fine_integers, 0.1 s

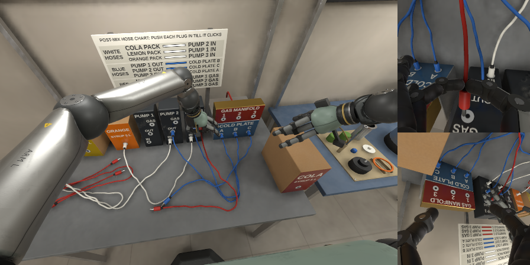R 490 -387 328, 54 38 -75, -58 82 0, 76, tips 0 -48 145, 23 103 129, 0 46 146, -23 103 129. L 632 -91 171, 12 -24 -96, 13 97 -22, 0, tips 0 11 129, 23 -78 145, 0 -7 131, -23 -77 145. Base. Camera 133 -13 737, 66 -8 -75, -13 -99 0
48988,-38725,32836,-7382,23251,2810,7577,0,-4756,14485,2303,10260,12909,0,4591,14641,-2303,10253,12924,63235,-9061,17122,1750,29774,-3469,32,0,1141,12923,2303,-7758,14505,0,-661,13100,-2303,-7731,14510,0,0,0

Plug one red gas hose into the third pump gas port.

49005,-38751,32823,-7382,23251,2811,7510,0,-4756,14484,2303,10289,12919,0,4591,14657,-2303,10255,12929,63453,-9099,17016,1612,29820,-3516,0,0,-1000,11210,2303,-7839,14527,0,2467,10159,-2303,-7722,14512,5,-19,-2
